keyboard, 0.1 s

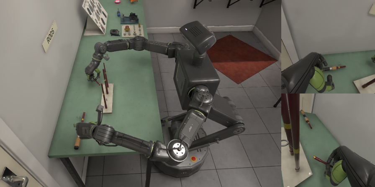R -299 902 959, 12 98 -14, -79 0 -62, 0, tips 17 37 106, 19 53 108, 7 44 68, -10 42 60, -21 41 54. L -253 807 552, -6 72 70, 100 0 9, 19, tips 17 -23 107, 17 -70 107, 6 -43 74, -10 -40 66, -21 -39 60. Base. Camera 1741, 0 73 68, 100 -1 0

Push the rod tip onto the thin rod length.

R> r16 w1 q1 j1
